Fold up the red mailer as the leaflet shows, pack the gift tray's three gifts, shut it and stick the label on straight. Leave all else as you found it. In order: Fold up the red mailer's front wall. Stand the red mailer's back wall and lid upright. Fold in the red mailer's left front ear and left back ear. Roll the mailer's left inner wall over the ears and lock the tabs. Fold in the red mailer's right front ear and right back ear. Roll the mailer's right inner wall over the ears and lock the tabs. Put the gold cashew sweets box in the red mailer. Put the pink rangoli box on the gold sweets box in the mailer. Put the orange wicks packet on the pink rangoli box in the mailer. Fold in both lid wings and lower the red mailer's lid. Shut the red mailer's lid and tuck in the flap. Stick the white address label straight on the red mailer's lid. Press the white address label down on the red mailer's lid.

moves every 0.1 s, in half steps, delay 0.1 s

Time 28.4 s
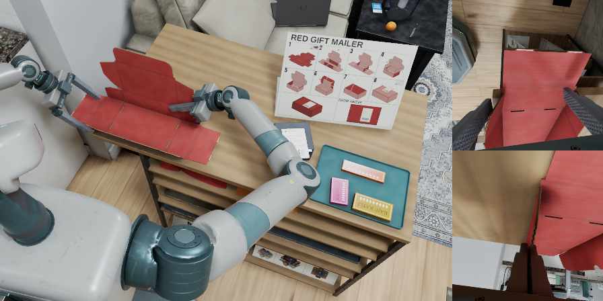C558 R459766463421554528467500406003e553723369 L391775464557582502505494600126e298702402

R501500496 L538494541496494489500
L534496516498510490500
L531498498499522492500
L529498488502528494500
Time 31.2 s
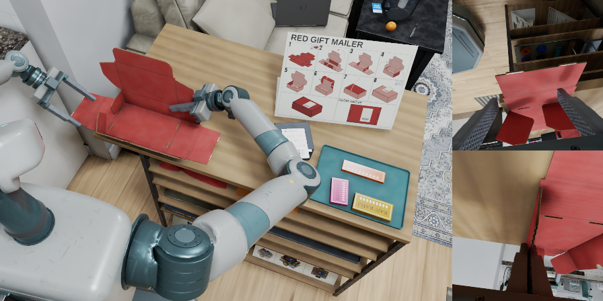C558 R459766463421554527467500405003e553723369 L383776462570569482528496596105e298708400

hold
hold
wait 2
L467500517494500498500
R501498498 L431504533491500495514
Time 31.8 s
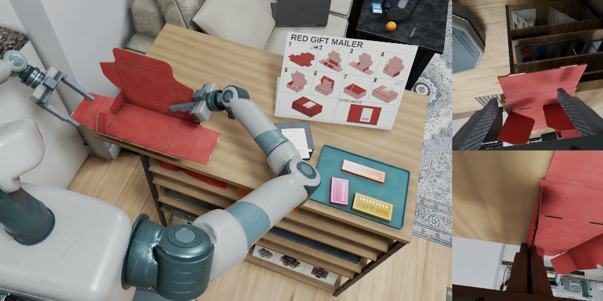C558 R459766463421554527467500405003e553723369 L382776462570569482528496596105e299708400

R503490497503500503500 L408506542491500495500
R505478497503500505500 L409508538494502498507
R508458497505500512500 L431504525
R512444495507500517500 L457502513
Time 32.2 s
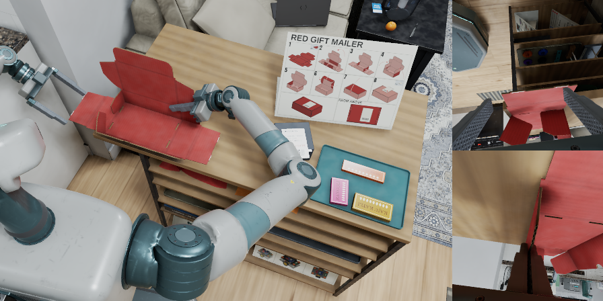C558 R459765463420554528467500406003e553723369 L370777468571567479529500596126e301709402

R512444495507500517500 L487500502
R510452495507500514500 L510498495
R505468497505500510500 L539496486e502498501
R503484497 L562496474e497498497
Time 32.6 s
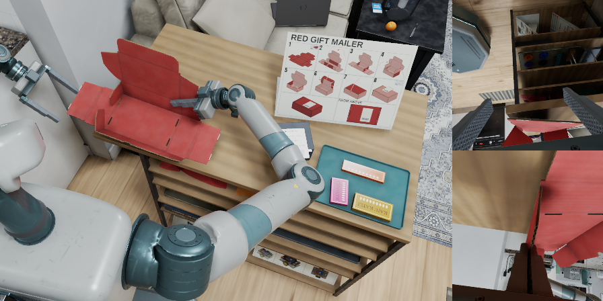C558 R461757463417547529467500406003e555724366 L366777469571567478529500596126e303709403

R500496497 L581490456e486496488
R500506497500500500500 L586484437e477498480
R496520499498500496500 L582478423e470496474
R493532499498500490500 L575476417500498497495e467494471
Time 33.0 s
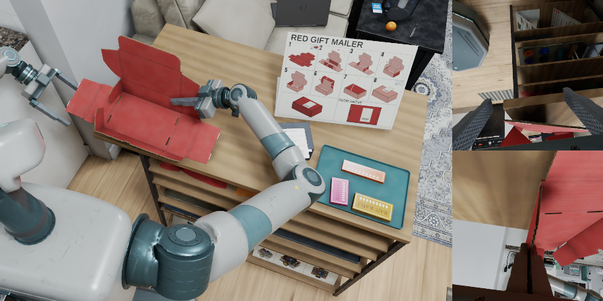C558 R461756463416545529467500406003e555724365 L377777464571567478529500596126e300709401

R492542501498500487500 L569478420500494494500
R490546502496500486500 L564482429498488493486
R493542502498502487500 L560480446498478496500
R496530502498502490500 L558476460503470500500
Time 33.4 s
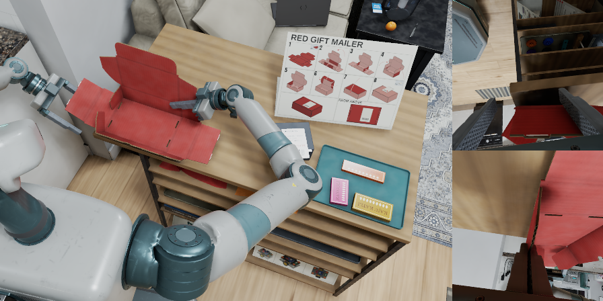C558 R460763463418551527469500405003e553724368 L389773451573566482525500597110e293707394

R499518502 L555480471510466504500
R500510500501504496500 L554482478515464505500
L550482491509466508500
L547480507504470511481
